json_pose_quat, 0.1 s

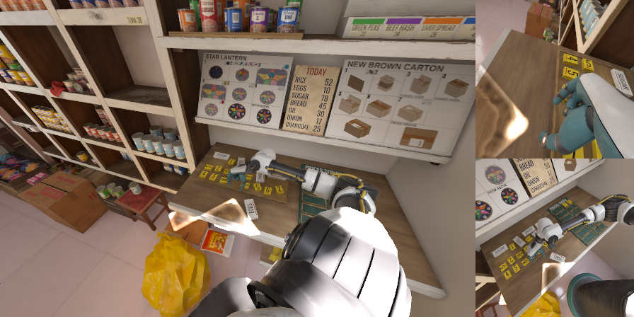R 417 -412 58, -4 28 -96, 98 22 2, 31, tips 15 15 124, 15 78 125, 6 43 74, -10 40 66, -22 39 60. Base. Head -45 40. Camera 51 -66 660, 54 -54 -65, -71 -71 0
{"arm": {"position": [0.417, -0.412, 0.058], "rotation": [0.103, -0.619, -0.773, -0.096], "gripper": 0.031, "thumb": [0.015, 0.015, 0.124], "index": [0.015, 0.078, 0.125], "middle": [0.006, 0.043, 0.074], "ring": [-0.010, 0.040, 0.066], "little": [-0.022, 0.039, 0.060]}, "base": [0.000, 0.000, 0.000], "head": [-0.785, 0.699]}

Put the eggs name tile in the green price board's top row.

{"arm": {"position": [0.414, -0.411, 0.058], "rotation": [0.111, -0.541, -0.828, -0.090], "gripper": 0.032, "thumb": [0.016, 0.015, 0.124], "index": [0.015, 0.079, 0.125], "middle": [0.006, 0.043, 0.075], "little": [-0.021, 0.039, 0.060]}}
